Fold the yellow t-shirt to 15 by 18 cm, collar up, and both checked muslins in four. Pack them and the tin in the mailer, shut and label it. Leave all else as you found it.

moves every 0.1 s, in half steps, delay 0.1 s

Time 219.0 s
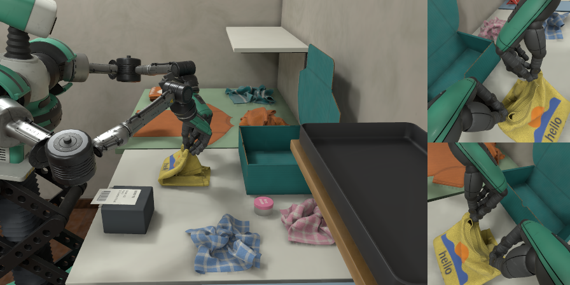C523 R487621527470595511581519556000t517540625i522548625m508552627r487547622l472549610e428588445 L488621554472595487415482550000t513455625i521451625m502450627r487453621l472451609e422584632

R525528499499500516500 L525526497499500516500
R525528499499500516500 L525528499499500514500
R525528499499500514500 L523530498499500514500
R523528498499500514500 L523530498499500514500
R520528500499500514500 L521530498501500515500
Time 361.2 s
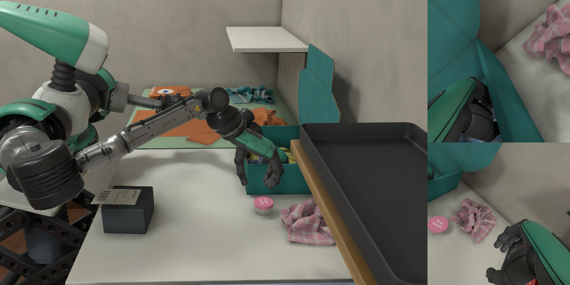C523 R528605449500600500599500513036t515522624i521572625m504572625r487573621l472574609e435574400 L551646522500600500400500496011t515467624i521440626m504442625r488443622l473441609e470608585

Lt500495500i500506500m500505500r500506500l500506500
Lt500495500i500507499m500505500r500506500l500506500
Lt500494500i500507499m500505500r500506500
Lt500494500i500507499m500505500
Lt500496499i500507498m500505499
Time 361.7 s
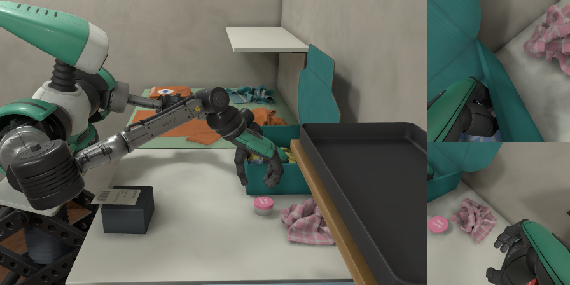C523 R528605449500600500599500513036t515522624i521572625m504572625r487573621l472574609e435574400 L551646522500600500400500496000t515462625i522446626m504449626r487452622l472450610e470607585

Lt501483494i499510496m500505497
Lt503468486i498517493m500509495
Lt506455476i497522489m501512493
hold
Li500524489m502511494
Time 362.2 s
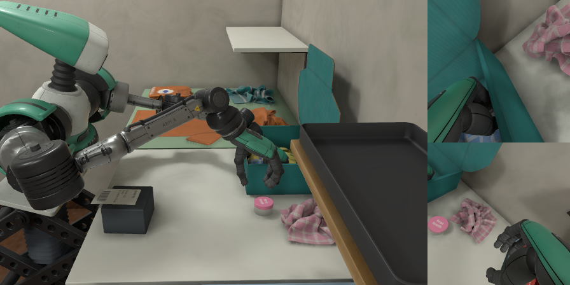C523 R528605449500600500599500513036t515522624i521572625m504572625r487573621l472574609e435574400 L551646522500600500400500496000t513461625i519448626m503451625r488453622l472451610e470607585

hold
hold
hold
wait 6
L500498502496500499500
L499488504492500500500
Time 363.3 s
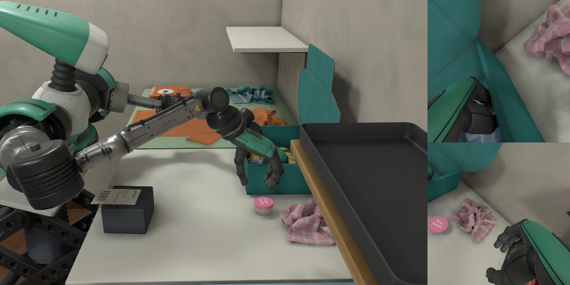C523 R528604449500600500599500513036t515522624i521572625m504572625r487573621l472574609e435574400 L551646522500600500400500496000t515460625i521448626m506450626r488453622l472451610e470607585

L499476506488500500500
L499464506486500499500
L498462508484500499500
L498462510484500499500
L498466512484500499500
